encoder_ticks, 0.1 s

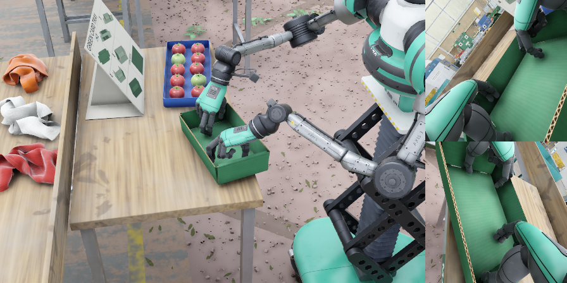R joints 41 37 -43 92 53 -69 -18, 526 -156 28, 0 -19 -98, 63 76 -15, 66, tips 16 7 124, 22 88 126, 6 88 125, -10 40 66, -21 39 60. L joints 24 18 -41 104 -1 -67 27, 523 43 36, 24 8 -97, -93 30 -21, 68, tips 16 -4 124, 24 -87 125, 6 -88 125, -10 -40 66, -21 -39 60. Torso joints 316. Base. Camera 729 1179 1003, -11 -78 -61, -99 16 -2
2513,2465,1556,3098,2646,1259,1846,66,16,7,124,22,88,126,6,88,125,-10,40,66,-21,39,60,2324,2249,1584,3233,2031,1285,2356,68,16,-4,124,24,-87,125,6,-88,125,-10,-40,66,-21,-39,60,316,0,0,2048

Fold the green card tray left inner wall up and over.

2506,2459,1544,3097,2602,1246,1902,70,15,4,124,22,93,126,6,88,125,-11,40,66,-21,39,59,2372,2271,1588,3187,2144,1341,2258,70,6,-3,122,24,-87,125,6,-88,125,-10,-40,67,-21,-39,60,316,0,0,2048
